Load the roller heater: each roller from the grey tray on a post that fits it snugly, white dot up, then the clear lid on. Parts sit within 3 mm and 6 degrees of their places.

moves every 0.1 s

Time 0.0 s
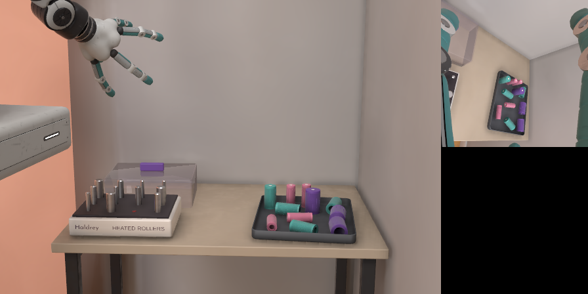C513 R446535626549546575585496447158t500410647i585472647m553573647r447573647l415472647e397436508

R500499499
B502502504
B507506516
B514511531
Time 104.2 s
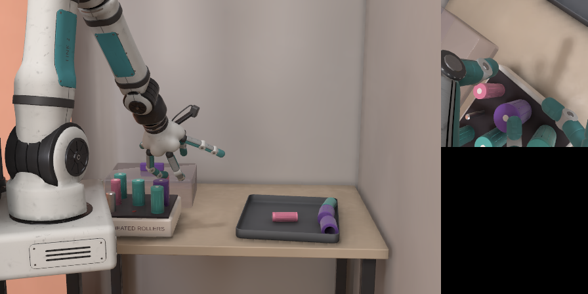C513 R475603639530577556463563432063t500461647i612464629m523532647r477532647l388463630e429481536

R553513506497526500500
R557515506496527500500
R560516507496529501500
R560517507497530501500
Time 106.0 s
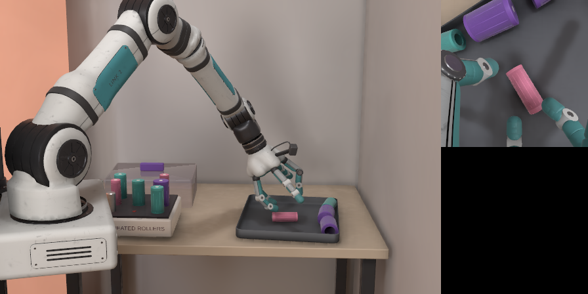C513 R541626645548588500412548499063t500461647i612464629m523532647r477532647l388463630e463511577

hold
hold
R499500499
R499506499
R500512498
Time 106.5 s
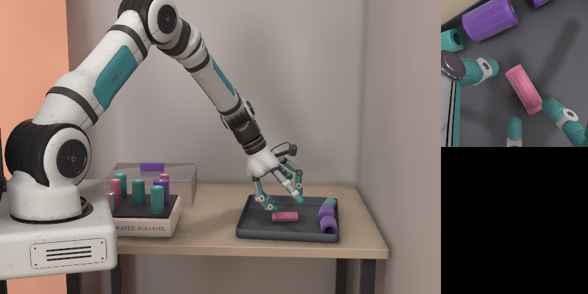C513 R541627645548587500413548499063t500461647i612464629m523532647r477532647l388463630e463511578

R500515498
R500514499t500502500m499498500r501499500
R499511499t500503499i499500501r502498499
R499508499t500503499i497501503l502501501
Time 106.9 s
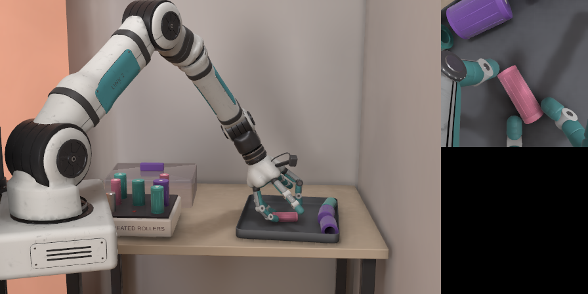C513 R541634644548588500412548499060t500462647i612464630m522531647r477531647l388463630e464515580

Ri501500500r501499500l500500499
Rt500499500l499500499
Rt500500501m499499500
Rt500504500m497496500r502497500
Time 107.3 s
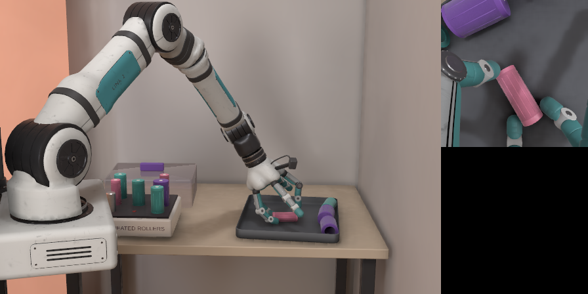C513 R541635645548587500413548499058t500463646i612464630m522530647r478530647l387463629e465515580

Rt500504500r503496500
Rt500504500m497496500r503496500
Rt500502499i500500499m499499499r501498499l502501502
Ri499500501m499499499r501499499l504501504
